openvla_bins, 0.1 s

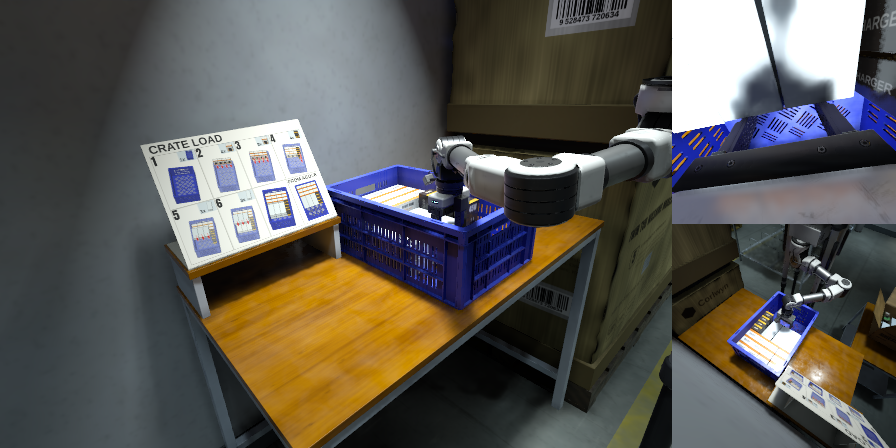R 296 28 953, 8 92 38, 79 -30 54, 80. Base. Camera 1327, -9 -92 -39

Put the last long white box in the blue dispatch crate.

129 124 125 128 128 128 185 128 128 128
